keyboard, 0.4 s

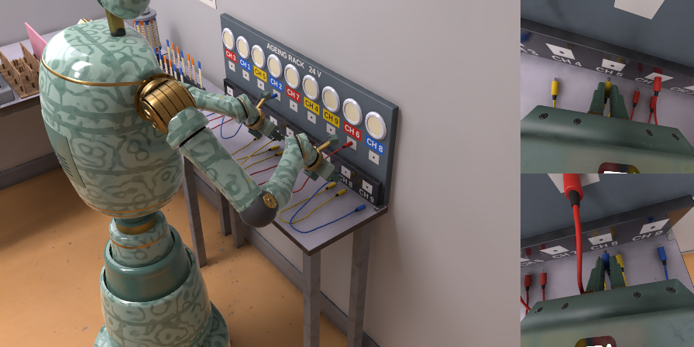R 166 1089 1409, 52 77 36, 57 0 -82, 11. L 0 1088 1642, 51 76 39, 60 0 -80, 11. Base. Camera 1149, -3 60 80, 100 5 0

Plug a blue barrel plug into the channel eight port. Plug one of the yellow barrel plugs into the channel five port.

R> f1 w3 x11 L> d3 f1 w1 e1 x11
